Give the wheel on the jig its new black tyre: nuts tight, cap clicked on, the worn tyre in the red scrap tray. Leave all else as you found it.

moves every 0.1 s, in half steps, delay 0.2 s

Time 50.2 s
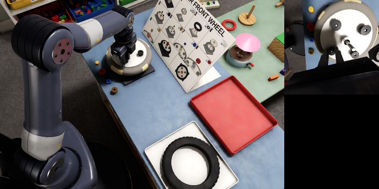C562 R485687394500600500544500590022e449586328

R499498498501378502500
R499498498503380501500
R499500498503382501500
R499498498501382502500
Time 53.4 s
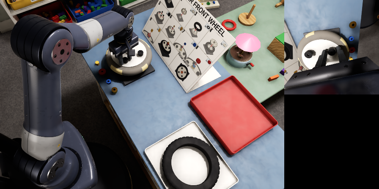C562 R484686394500600500423500436034e449586328

R502500499499618498500
R501498497499620498500
R498498497500620500500
R499498498500620500500
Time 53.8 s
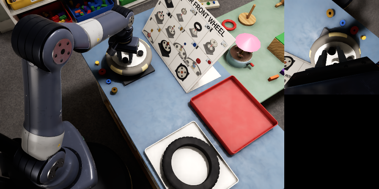C562 R485687394500600500405500530034e449586328

R501498497500618500500
R501498497500620500500
R501498497500620500500
R499498498500618500500
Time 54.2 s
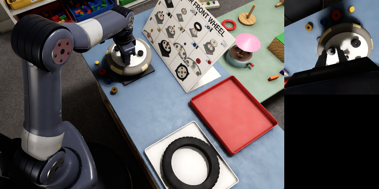C562 R484686394500600500464500593034e449586328

R499500498500618500500
R499500498500620500500
R501498497500618500500
R501498497500620500500
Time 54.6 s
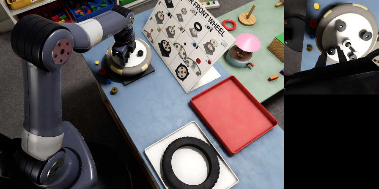C562 R484686394500600500540500592034e449586328

R501498497500610500466
R501498497500568500500
R499498498500524500500
hold
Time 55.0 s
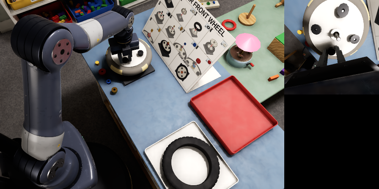C562 R484687394500600501596500529028e449586328

R501498497500492500500
R501498497500450500500
R501498497500406500500
R499498498500384500500
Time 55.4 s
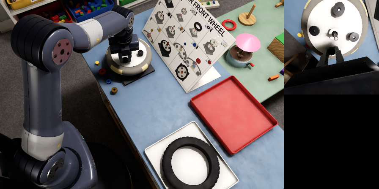C562 R484687394500600501597500524024e449586328

R499498498500382500500
R499498498500382500500
R499498498501380502500
R499498498501382502500
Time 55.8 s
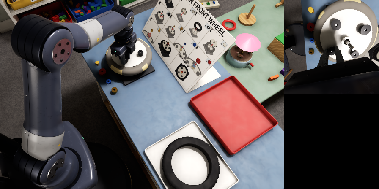C562 R484686394500600500555500583024e449586328

R501498497503382501500
R501498497503380501500
R499498498501380502500
R499498498501382502500
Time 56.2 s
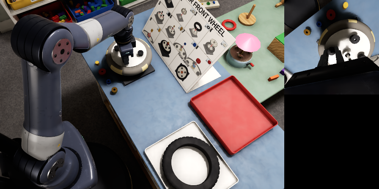C562 R485686394500600500459500591024e449586328

R499498498501382502500
R499498498501382502500
R499498498501382502500
R501500497501382502500
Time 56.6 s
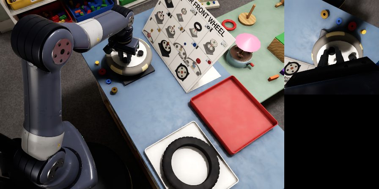C562 R485686394500600500403500526024e449586328

R501500497501380502500
R501500497501382502500
R499500498500382500500
R499500498500382500500
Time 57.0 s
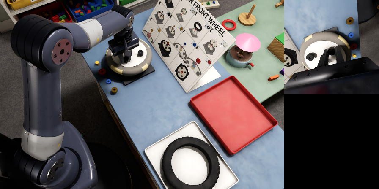C562 R485686394500600500413500450024e449586328

R499500498501382502500
R501500497499382503500
R501500497500380500500
R501500497500382500500
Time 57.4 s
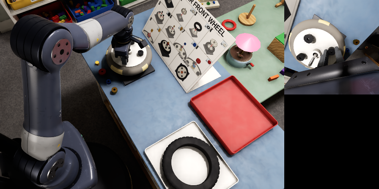C562 R484686394500600501483501401024e449586328

R499498498500388500510
R499498498500432500500
R499498498500474500500
hold
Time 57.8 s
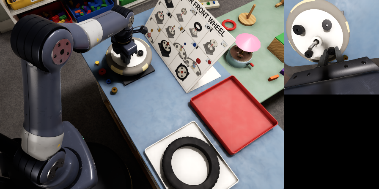C562 R484686394500600500569500428029e449586328

hold
hold
R501500497500550500500
R501500497500598500500
R501498497500616500500
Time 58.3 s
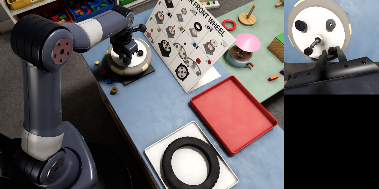C562 R484686394500600500569500428034e449586328

R501498497500618500500
R499498498498620501500
R499498498498618501500
R502498499499620498500
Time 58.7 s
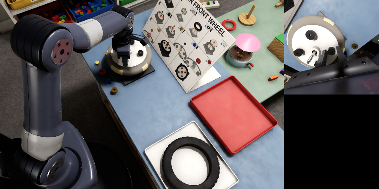C562 R484686394500600501491501400034e449586328

R501498497499620498500
R499498498500620500500
R499498498500620500500
R501498497498620501500
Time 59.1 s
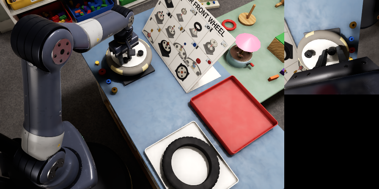C562 R485686394500600500423500436034e449586328

R501498497498618501500
R501500497500620500500
R499500498499618498500
R499498498499618498500
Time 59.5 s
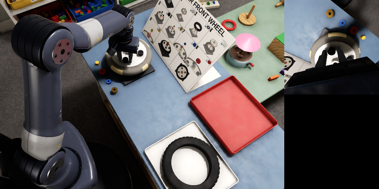C562 R485686394500600500405500531034e449586328

R499498498500620500500
R501498497500618500500
R501498497500620500500
R501498497500620500500
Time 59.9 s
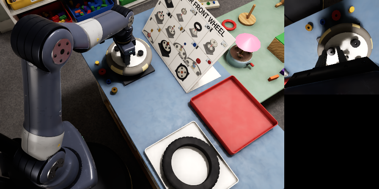C562 R484686394500600500463500593034e449586328

R499498498500620500500
R499500498500618500500
R499500498500620500500
R501498497500618500500
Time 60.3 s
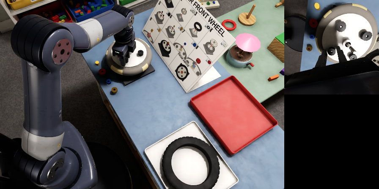C562 R484686394500600500550500587034e449586328

R501498497499610498466
R501498497499570498500
R499498498500524500500
hold
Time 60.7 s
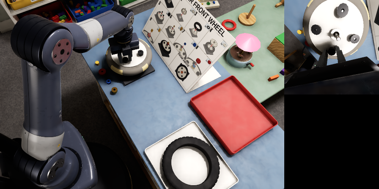C562 R485686394500600500596500529029e449586328

R501498497500492500500
R501498497501450502500
R499498498501406502500
R499498498501386502500
